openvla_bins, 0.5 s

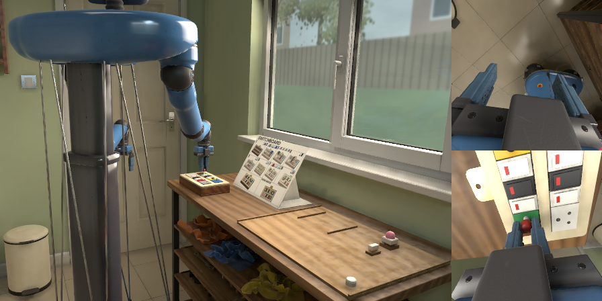R -119 96 1981, -2 98 19, -86 8 -50, 18. L -554 92 1998, -2 98 18, 94 8 -33, 94. Base. Camera 548, 2 -98 -18

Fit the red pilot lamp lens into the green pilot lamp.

128 142 131 128 128 128 31 128 128 128 128 128 128 255 128 128 128
